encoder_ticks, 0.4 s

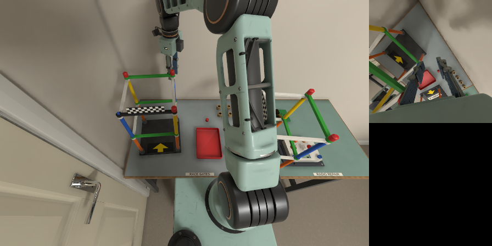R joints -8 42 18 73 -13 67 -41, 594 190 321, 0 0 -100, 92 -39 0, 40. Torso joints 445. Base. Head 0 57. Camera -10 135 807, 54 0 -84, 0 -100 0
1962,2524,2257,2878,1900,2814,1585,40,445,0,0,2048,2047,2701

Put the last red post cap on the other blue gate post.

2035,2529,2241,3007,1887,2683,1532,40,445,0,0,2048,2046,2700
